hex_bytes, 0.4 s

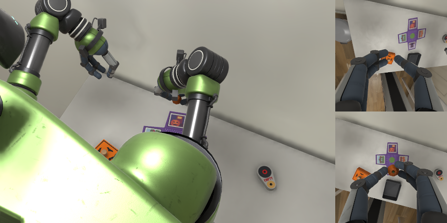R 44 1228 845, 2 96 26, 100 0 -6, 16, tips 0 -15 145, 12 16 146, -12 21 146. L -149 1216 916, 24 97 -10, 88 -26 -40, 13, tips 0 15 145, 12 -14 147, -12 -14 147. Base. Camera 1457, 2 84 55, 100 -2 0

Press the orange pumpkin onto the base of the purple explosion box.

82380F8257FA7FD7FEFCE80080080080080080080080080082F7F78197FD7F97FEE6C8008008008008008008008008007F88057FF
